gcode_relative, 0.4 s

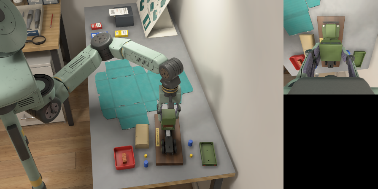R 684 -205 120, 0 0 -100, 88 -47 0, 57. Base. Camera 145 -1025 1183, 33 64 -69, 88 -47 -2

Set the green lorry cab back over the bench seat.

G91 G1 X-0.2 Y0.0 Z-5.4 A0.0 B0.0 C0.0 S51.6
